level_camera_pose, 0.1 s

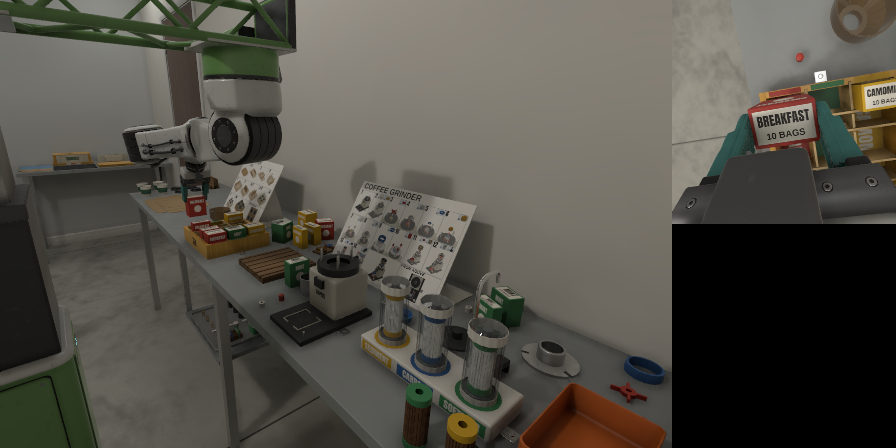R -537 312 1330, -22 93 28, 79 0 62, 65. Base. Camera 483, 0 30 95, 100 -1 0
R366578582478593528579500562065 B500500500

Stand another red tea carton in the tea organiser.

R366581582478593528579500562062
